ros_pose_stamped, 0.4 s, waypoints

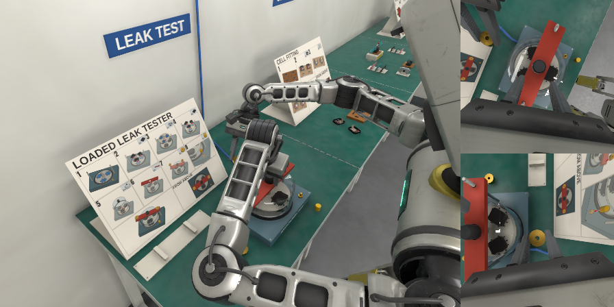R 534 -136 120, -2 42 -91, 100 6 1, 30. L 404 -66 160, 3 -36 -93, -100 -5 -1, 50. Base. Camera 208 467 708, 39 -66 -64, -86 -52 1
right_pose: {position: {x: 0.5343, y: -0.1365, z: 0.1205}, orientation: {x: -0.669, y: -0.712, z: -0.150, w: 0.153}}
right_gripper: {position: 0.0303}
left_pose: {position: {x: 0.4045, y: -0.0665, z: 0.1604}, orientation: {x: 0.712, y: -0.677, z: 0.137, w: 0.124}}
left_gripper: {position: 0.0497}
base: {forward: 0.0000, left: 0.0000, turn_left: 0.000}

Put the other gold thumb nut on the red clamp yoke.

right_pose: {position: {x: 0.4569, y: -0.1724, z: 0.1692}, orientation: {x: -0.818, y: -0.533, z: -0.182, w: 0.118}}
right_gripper: {position: 0.0000}
left_pose: {position: {x: 0.3960, y: 0.0257, z: 0.1550}, orientation: {x: 0.864, y: -0.465, z: 0.173, w: 0.087}}
